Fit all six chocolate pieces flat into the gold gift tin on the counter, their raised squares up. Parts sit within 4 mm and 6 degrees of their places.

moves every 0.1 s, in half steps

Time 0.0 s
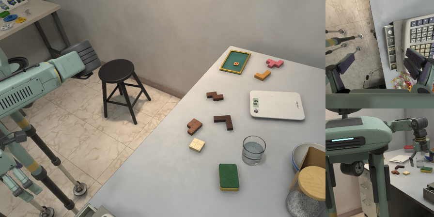C545 R388645335514599500568490427120e425602411

hold
B502501500
B507502499
B513505498
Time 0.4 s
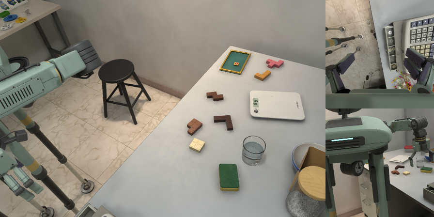C545 R389645336514599500568490427120e426602412

B521507496
B528510495
B535512494
B541515493
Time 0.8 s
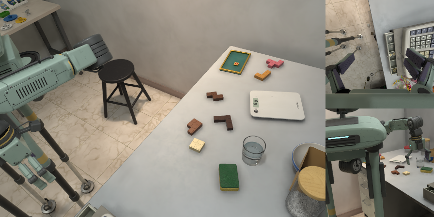C545 R396645345514599500566490426120e433602419

B547517492
B552519492
B557520491
B562522490
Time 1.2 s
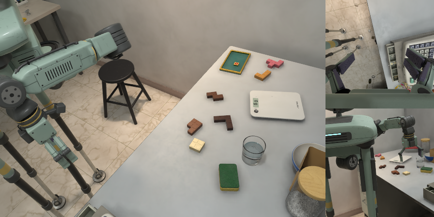C545 R407645358514599499565490425120e447602433

B565523489
B567524489
B569524488
B572525488
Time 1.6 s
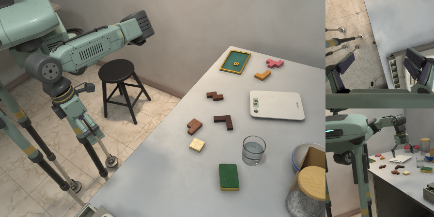C545 R426645380514599499562490422120e466602451

B574525488
B573525488
B572525488
B571525488
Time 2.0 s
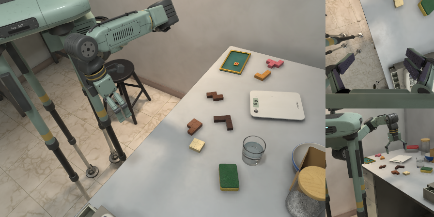C545 R445645400514599498559490420120e488602469

B569524488
B566523489
B563522490
B558521491
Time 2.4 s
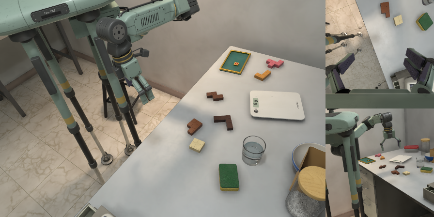C545 R463645418514599498557490418120e508602486

B555520490
B549518491
B544516492
B538513494
